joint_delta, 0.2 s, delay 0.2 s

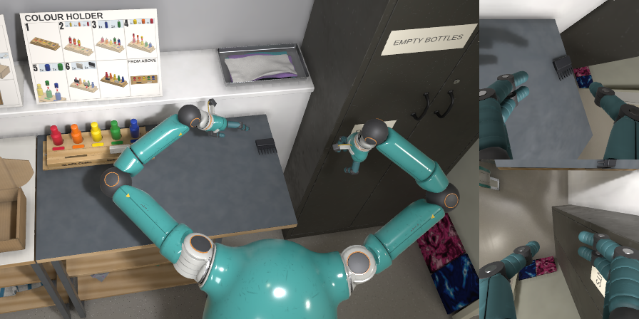R joints 140 85 -58 114 113 -107 53, 451 -219 223, 25 6 -97, 94 22 26, 53, tips 0 -36 145, 12 34 147, -12 34 147. L joints 103 81 -45 105 -73 62 -45, 592 138 137, 35 -63 -69, -21 -77 60, 83, tips 0 51 145, 12 -49 147, -12 -50 147. Torso joints 276. Base. Camera -460 240 1526, 56 -8 -83, 3 -99 11

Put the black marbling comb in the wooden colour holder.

R500500500500500501500501t500501500i500500500m500500500 L626327410353454668567501t500500500i500500500m500500500 B500500500
